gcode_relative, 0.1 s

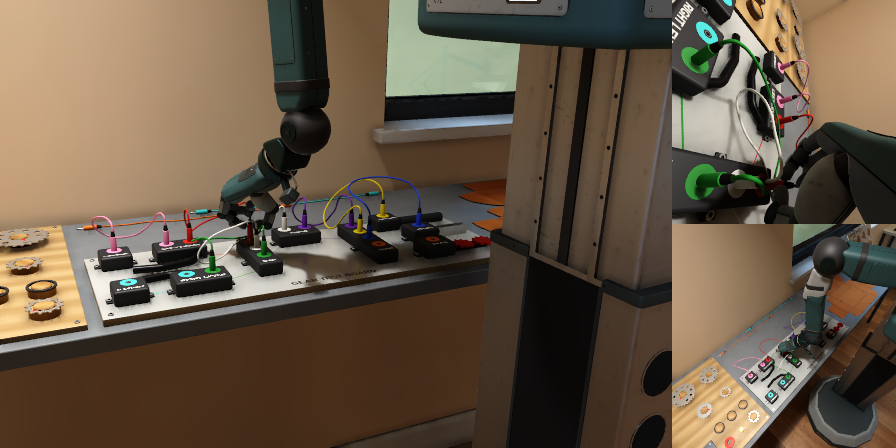R 212 -448 56, -27 -33 -91, 75 -66 2, 2, tips 18 35 106, 19 59 108, 6 44 70. Base. Camera 611 602 426, -45 -84 -31, -88 47 2

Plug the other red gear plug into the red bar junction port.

G91 G1 X-0.6 Y-0.7 Z1.1 A0.3 B-0.2 C-0.4 S5.9
M100 (middle) 0.0 0.6 0.9
